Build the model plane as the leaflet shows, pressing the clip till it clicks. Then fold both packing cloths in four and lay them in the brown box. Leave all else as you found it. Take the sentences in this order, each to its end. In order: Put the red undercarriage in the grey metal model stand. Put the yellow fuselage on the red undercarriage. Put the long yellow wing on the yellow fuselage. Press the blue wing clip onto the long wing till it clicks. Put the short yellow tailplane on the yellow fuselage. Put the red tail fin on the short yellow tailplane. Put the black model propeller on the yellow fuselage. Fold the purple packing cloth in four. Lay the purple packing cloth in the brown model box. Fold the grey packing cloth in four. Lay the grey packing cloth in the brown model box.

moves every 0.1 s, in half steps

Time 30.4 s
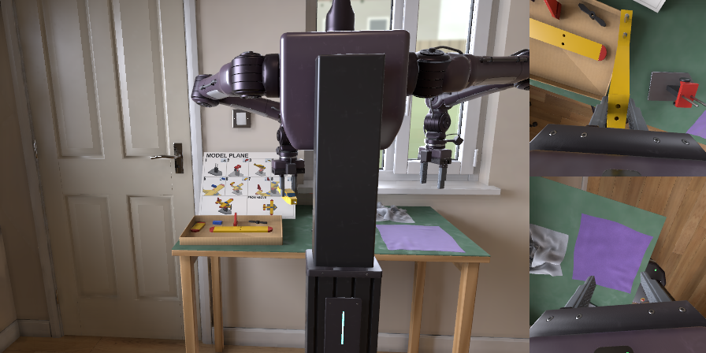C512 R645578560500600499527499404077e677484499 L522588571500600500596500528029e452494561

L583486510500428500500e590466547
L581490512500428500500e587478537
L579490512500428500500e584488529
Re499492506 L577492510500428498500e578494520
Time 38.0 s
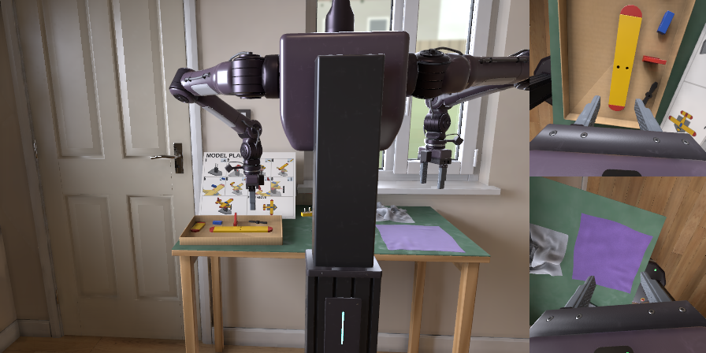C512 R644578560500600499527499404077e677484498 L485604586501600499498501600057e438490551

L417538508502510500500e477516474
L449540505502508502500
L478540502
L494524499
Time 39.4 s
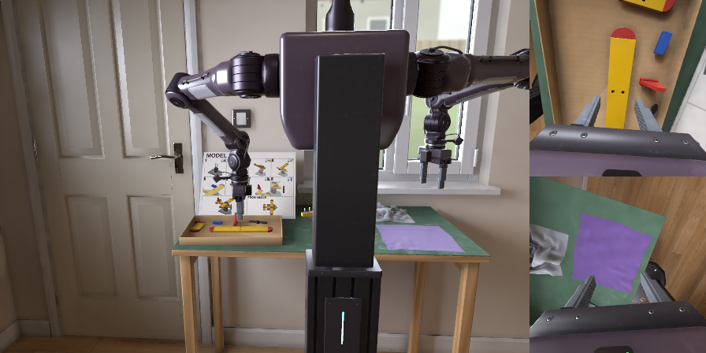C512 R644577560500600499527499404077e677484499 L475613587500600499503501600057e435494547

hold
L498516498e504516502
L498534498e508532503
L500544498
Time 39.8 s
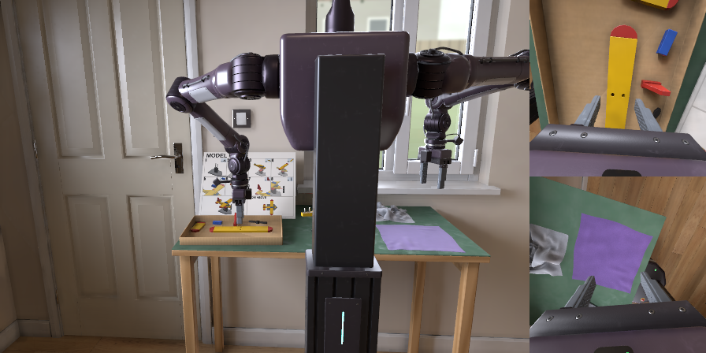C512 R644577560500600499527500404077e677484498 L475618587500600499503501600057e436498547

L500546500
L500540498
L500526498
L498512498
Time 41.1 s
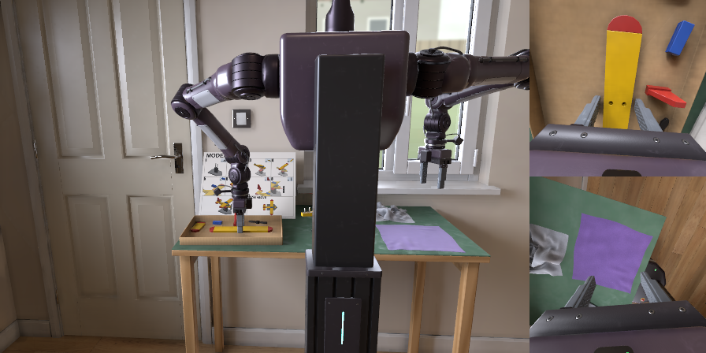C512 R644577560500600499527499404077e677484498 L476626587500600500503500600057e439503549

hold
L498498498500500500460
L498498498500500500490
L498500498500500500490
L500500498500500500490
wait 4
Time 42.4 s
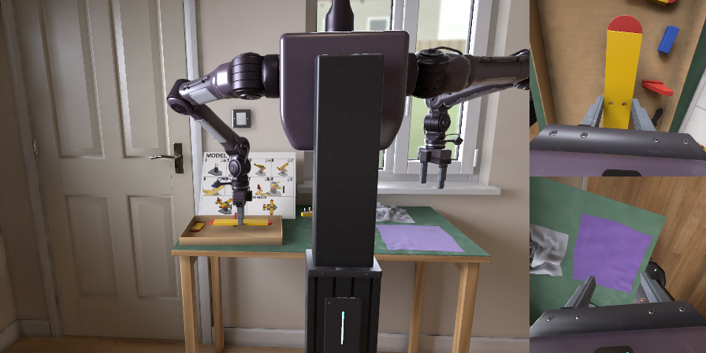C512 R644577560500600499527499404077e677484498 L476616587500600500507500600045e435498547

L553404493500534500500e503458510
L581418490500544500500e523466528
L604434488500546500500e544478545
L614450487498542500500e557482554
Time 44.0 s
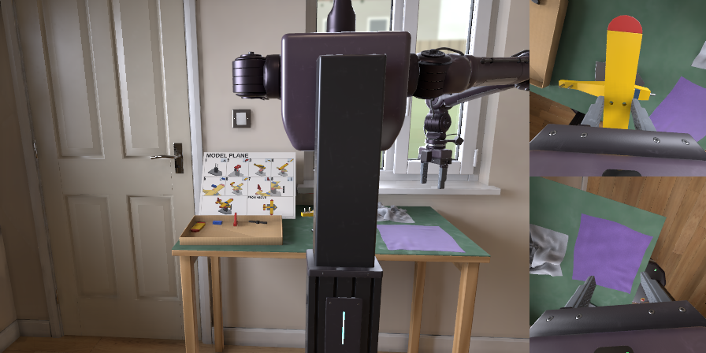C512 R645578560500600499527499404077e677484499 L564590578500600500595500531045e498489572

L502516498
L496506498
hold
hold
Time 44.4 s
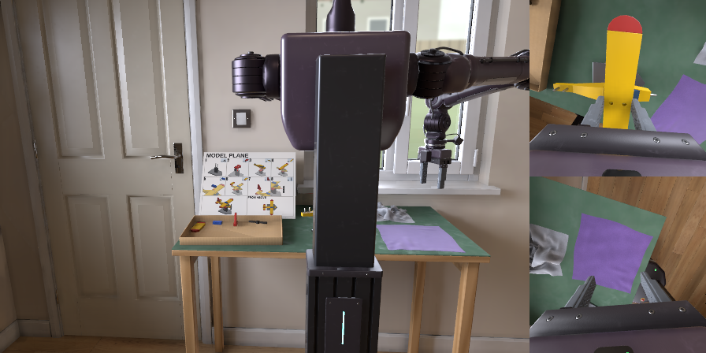C512 R644577560500600499527499404077e677484499 L565593578500600499596500527045e499490571

hold
hold
hold
L496498498
hold
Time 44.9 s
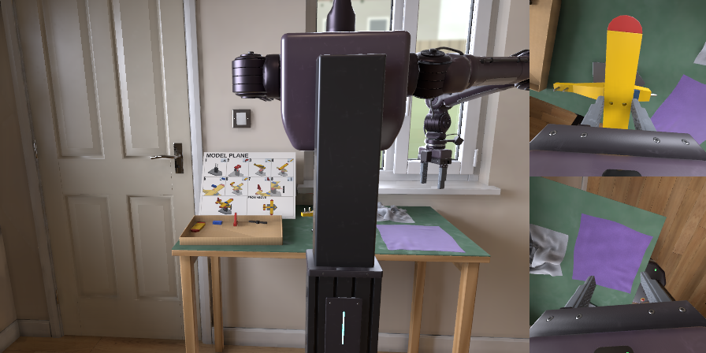C512 R645578560500600499527499404077e677484499 L565593578500600499596500527045e499490572

hold
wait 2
L498502498
L498506498
L498508498
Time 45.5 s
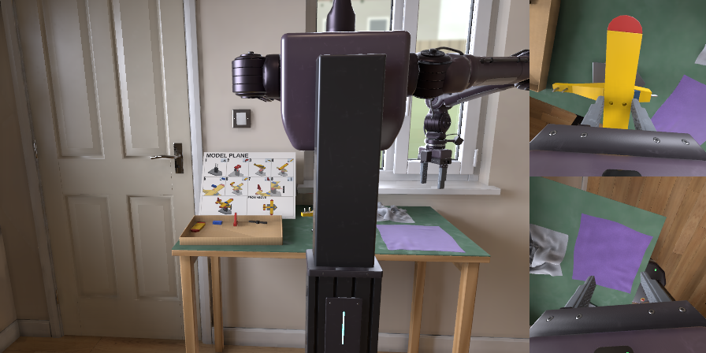C512 R645578560500600499527499404077e677484499 L565594578500600499596500527045e499491571

L496510498502502498500
L496510498
L498510498500500500500
L498510500
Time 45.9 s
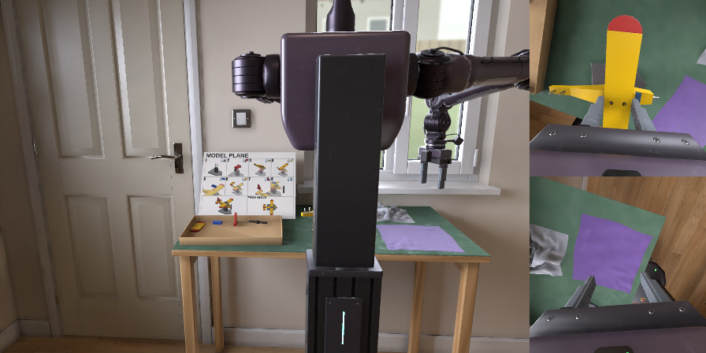C512 R645577560500600499527499404077e677484499 L565597578500600500596500527045e500492571

L498510498
L498510498
L498506498
hold
hold
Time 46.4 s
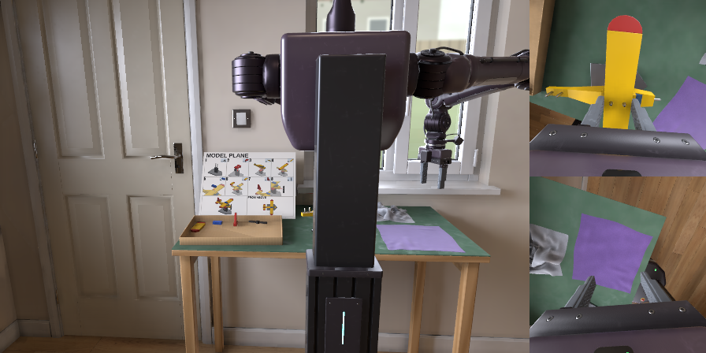C512 R645578560500600499527499404077e677484499 L565599578500600500596500527045e500493571

L498500498500500500510
L498498498500500500509
L496496498
hold
L498498498
hold
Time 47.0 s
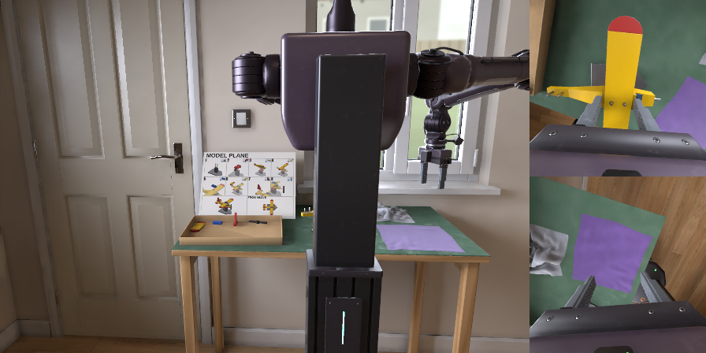C512 R645578560500600499527499404077e677484499 L565598578500600500596500527054e500493571

hold
hold
L498474498
L490452499500502500500
L457454508500510500500
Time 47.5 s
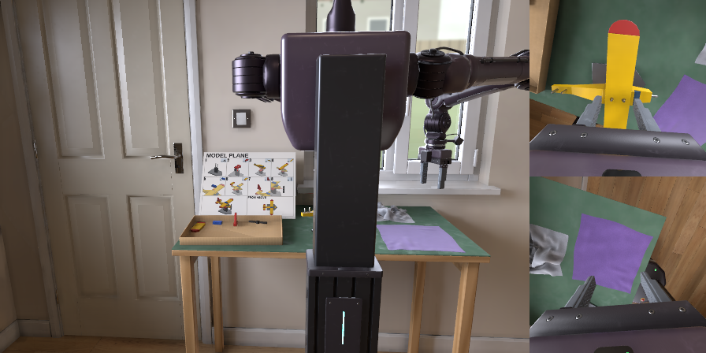C512 R645578560500600499527499404077e677484499 L565593578500600500597500526054e499490572

L418466518498518500496
L389482525498518500500
L377496528500518500500e400474492
L374504529500516500500e407478485
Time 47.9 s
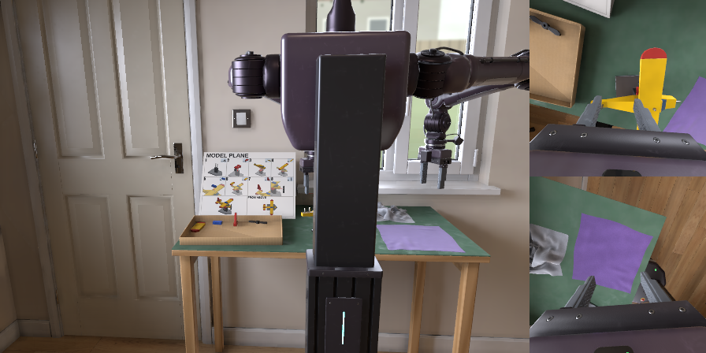C512 R644577560500600499527499404077e677484499 L543589583500600500599500513051e479484571

L376508530500514500500e412482479
L377510528500512500500
L375512527500512500500
L375514527500512500500
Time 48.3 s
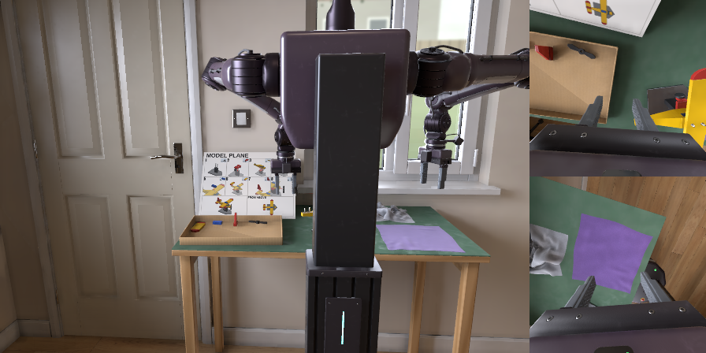C512 R645578560500600499527499404077e677483499 L519591589500600499600500504050e459481565

L377516528500512500500e428510461
L377518528500514500500e430520457
L375520527500514500500e440524458
L375522527500512502500e450518463
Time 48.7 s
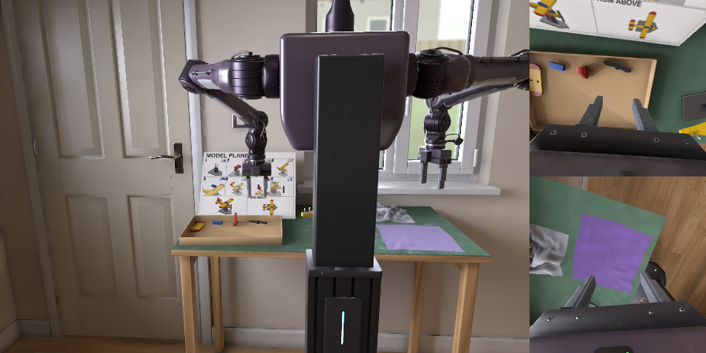C512 R644578560500600499527499404077e677484498 L492595596501600499600499494050e443484555

Re499496508 L377524528500512502500e461524466
L381528528500514500500
L385532527502516500500e482524482
L399538524502516500500e493532493
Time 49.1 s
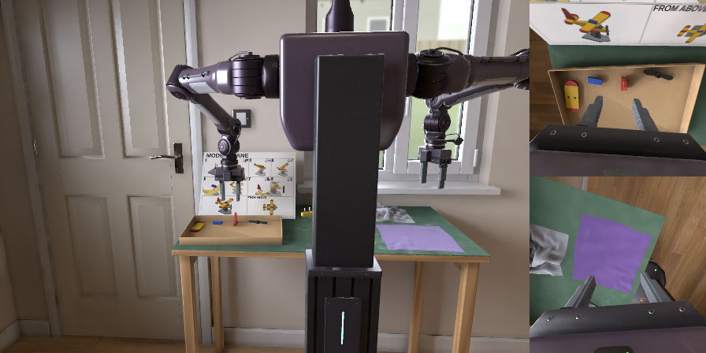C512 R644577560500600499527499404077e677484498 L462602603500600499598500482050e436489548

L420542518500516500500
L453544509
L482542502502504502500
L496524500502502502500
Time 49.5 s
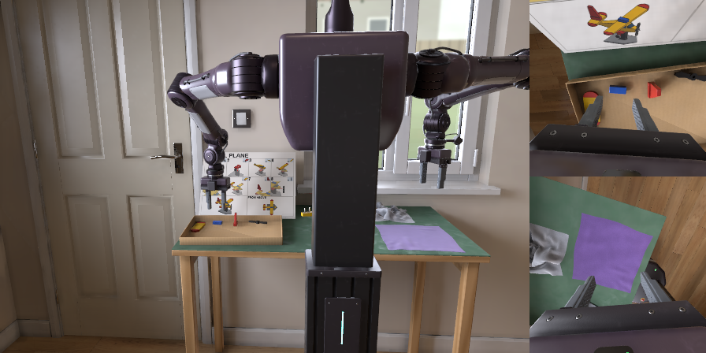C512 R644577560500600499527499404077e677484498 L450611606500600499597499475050e437495549

L500506498
hold
hold
hold
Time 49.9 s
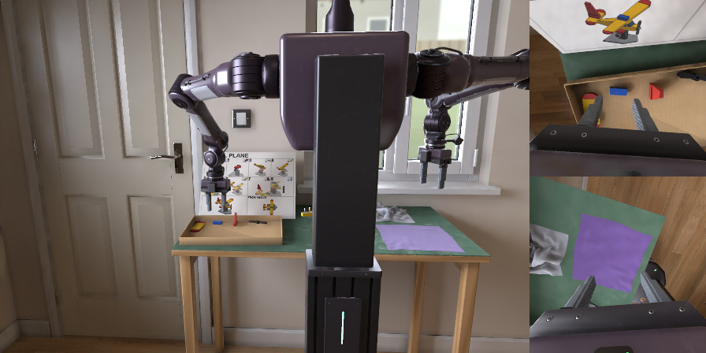C512 R644577560500600499527499404077e677484498 L450613606500600499597500474050e437495550

hold
L502498500
hold
hold
hold
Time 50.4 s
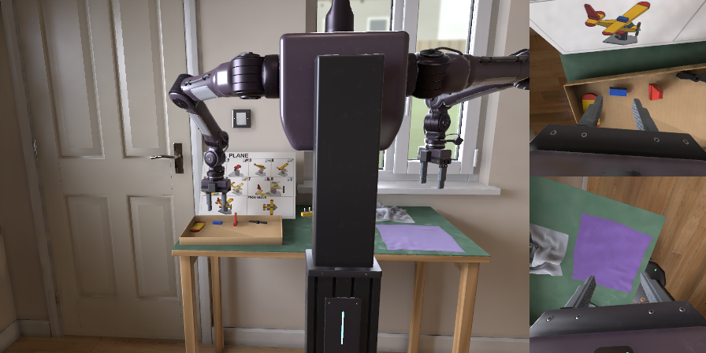C512 R644577560500600499527499404077e677484498 L450613606500600499597500475050e437495550

L500516498
L500534498500498498500
L500544496
L500544498
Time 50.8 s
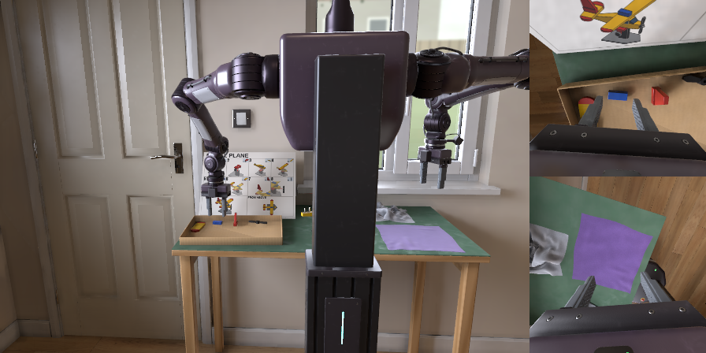C512 R644577560500600499527499404077e677484498 L450619606500600499597499475050e440499551

L500538498502500500500
L500526498
L498512498
hold
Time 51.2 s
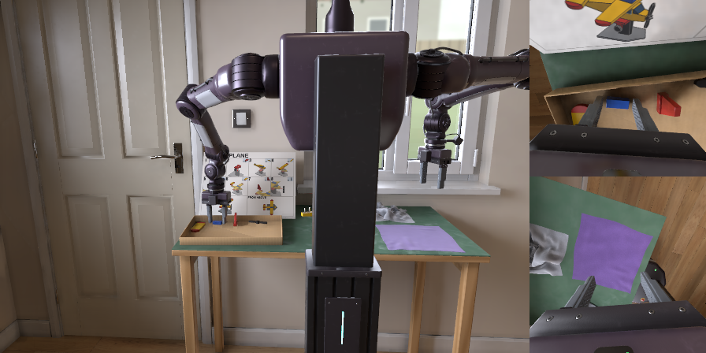C512 R644577560500600499527499404077e677484498 L450626606500600500597500475050e442503552

hold
L500498498500500500460
L500500498500500500460
L500500498500500500460
hold
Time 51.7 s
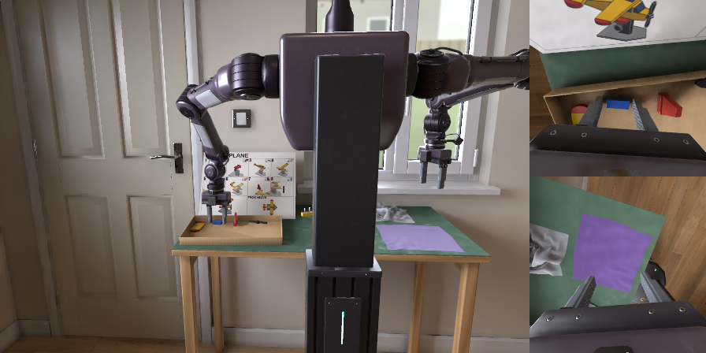C512 R644577560500600499527499404077e677484498 L450626606500600500597500475048e442503552

hold
L500498498500500500460
hold
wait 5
L498472498
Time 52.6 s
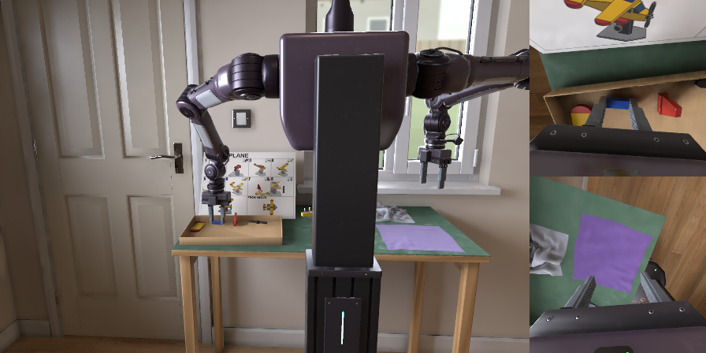C512 R644577560500600499527499404077e677484498 L450626606500600499597500475037e442503553

L502442496
L517414492500494500500
L537400488500488500500
L570406481500486500500e485454490
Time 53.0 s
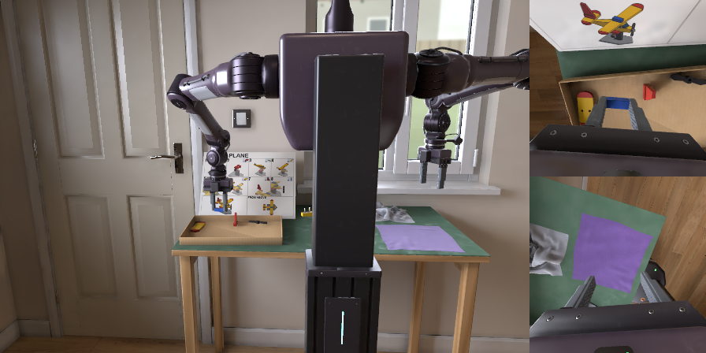C512 R644577560500600499527499404077e677484498 L454609605500600500598500480037e435494548

L601424472498484500500
L620442470498484500500
L626456469500484500500
L628466467500486500500
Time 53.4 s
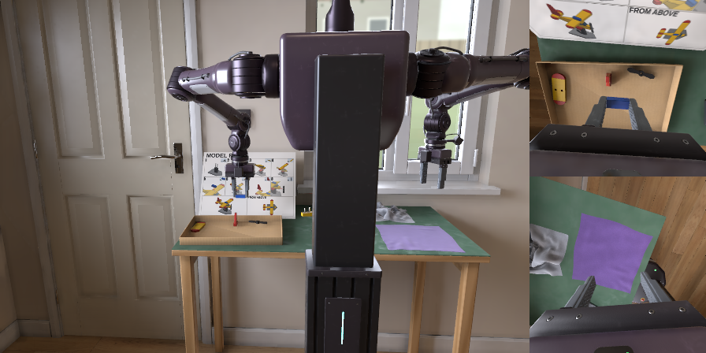C512 R644578560500600499527499404077e677484499 L479596599500600500600500492037e437489550

L630472465498486500500e551498547
L630476465500486500500e565500553
Re499498506 L630480465500486500500e573504552
L632484465500488498500
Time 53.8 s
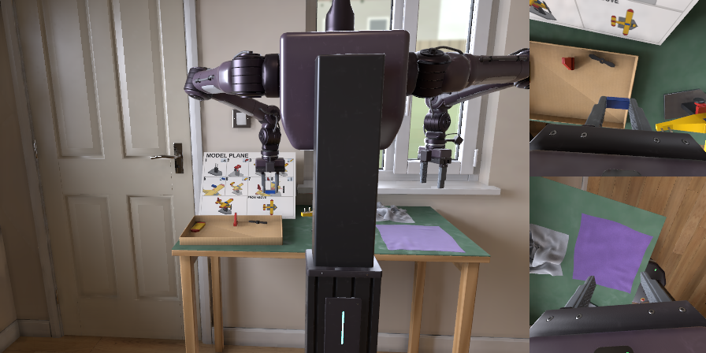C512 R644577560500600499527500404077e677484499 L508590592500600500600500502037e449489560

L630488465500488500500
L630488465500486500500
L630492465500486500500
L628494467500486498500e618502530
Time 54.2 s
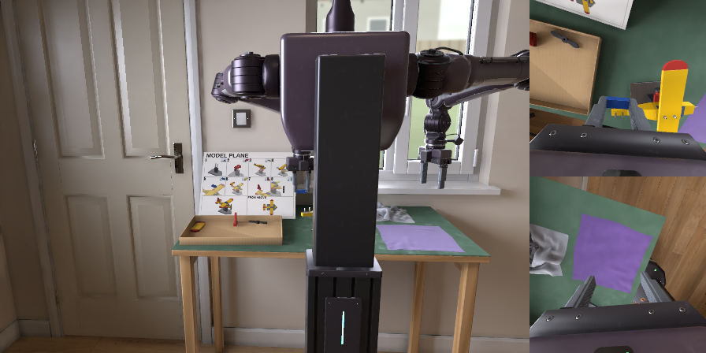C512 R645578560500600499527499404077e677484498 L537588585499600500599501512037e471492569

L624498466500484498500e621492520
L608504471500484500500e610500509
L589510475500484500500
L554518485502488498500
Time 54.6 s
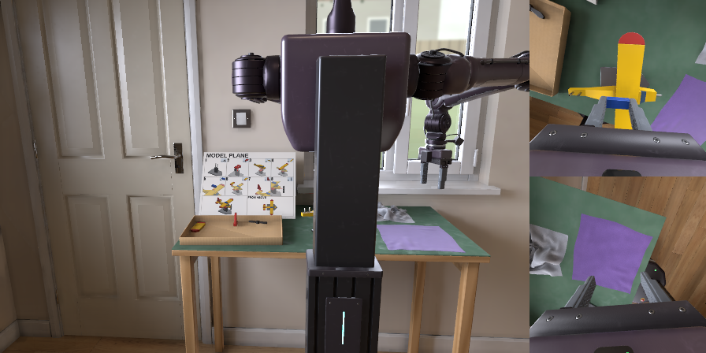C512 R645578559500600499527499404077e677485498 L562589578499600500597501524037e494493572

L521524492502494498500
L502518496
hold
hold
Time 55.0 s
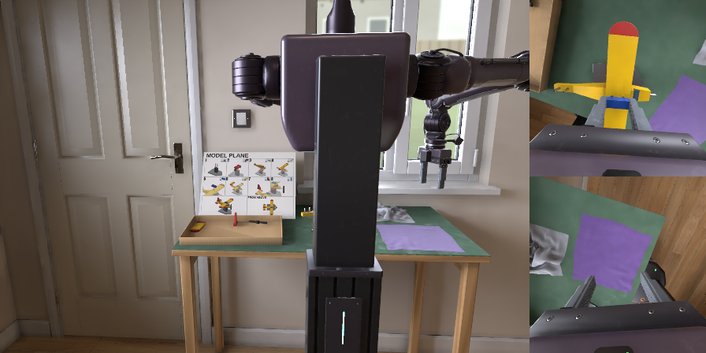C512 R644577560500600499527499404077e677485498 L565593578500600501596500527037e497495571

hold
hold
L498500498
hold
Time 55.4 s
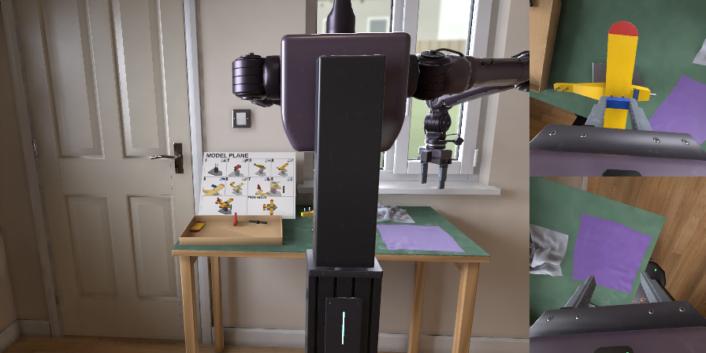C512 R645578560500600499527499404077e677485498 L565593578500600501596500527037e498495571

L496504498498500500500
L496506498
L498508498
L498508498
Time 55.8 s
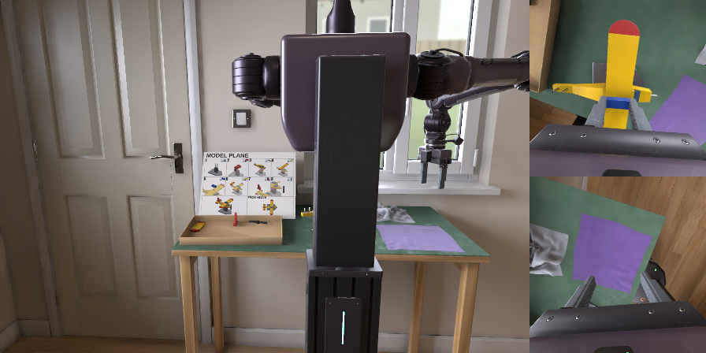C512 R645578560500600499527499404077e677485498 L565594578500600500596501527037e498496571

L498508498
L498510498
L498510498
L498510498
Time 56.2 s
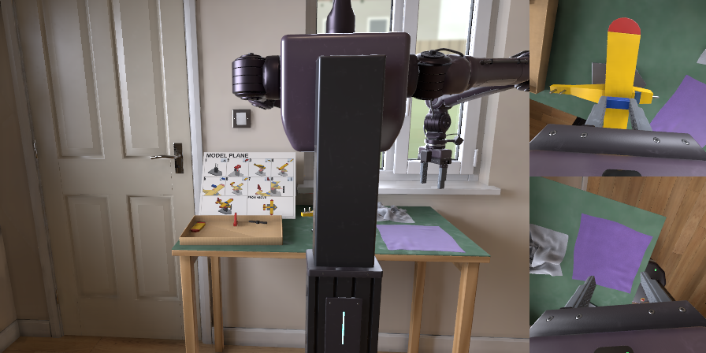C512 R645577560500600499527499404077e677485498 L565596578500600500596500527037e498497571

L498514498
L498516498
L498516498
hold
hold
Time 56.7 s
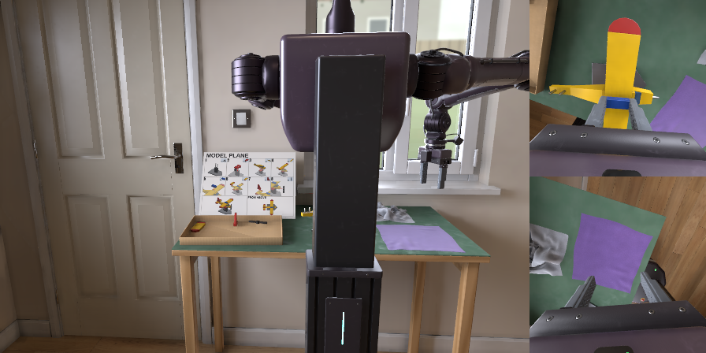C512 R644577559500600499527499404077e677485499 L565596578500600500596500527037e498497571

L498508498498500500510
L498500498498500500509
hold
hold
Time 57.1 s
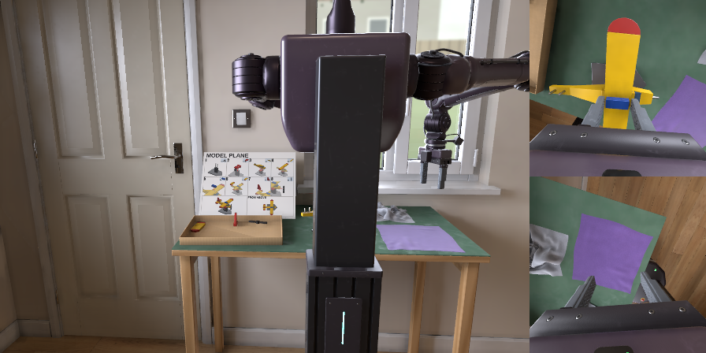C512 R645578560500600499527499404077e677485498 L565597578500600499596501527046e498498571

L496498496
hold
hold
hold
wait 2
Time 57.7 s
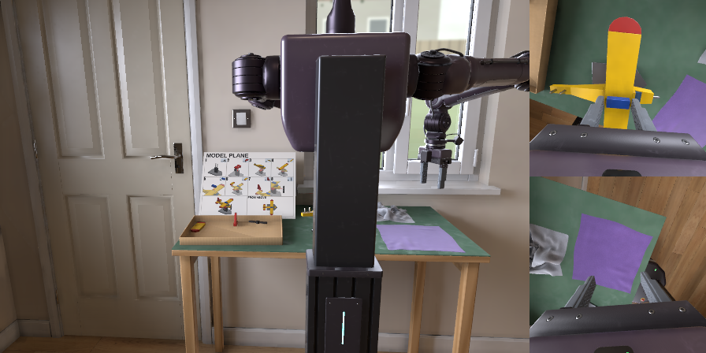C512 R645577560500600499527499404077e677485498 L565596578500600499596501527046e498497571

hold
L496500498
hold
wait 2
L498474498
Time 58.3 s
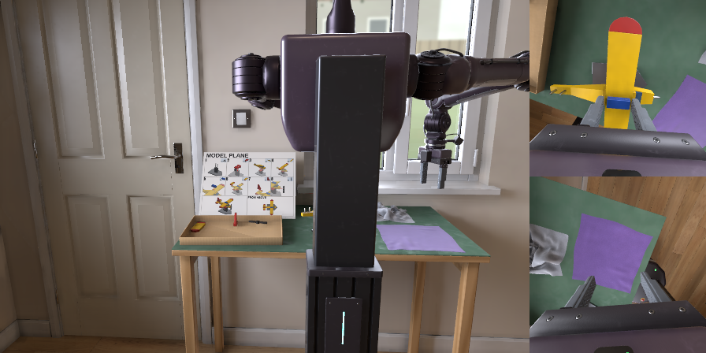C512 R645577560500600499527499404077e677485498 L565596578500600499596501527046e498498571

L490452497500496500500
L455454504500480500500
L417468510500464500540e421464502
Re499492508 L388482515500462500540e406464498
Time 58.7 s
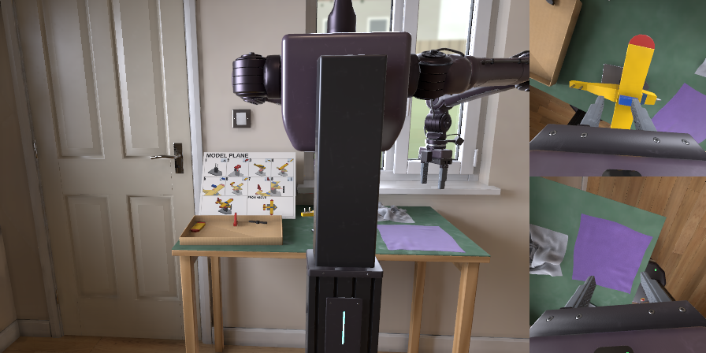C512 R645578560499600499527499404077e677484499 L556588579500600499591501540046e487491572

L374496515500468500540e393482487
L370506513500470500540e388498477
L372506515500472500540e393498467
L372510515500476500540e400498460
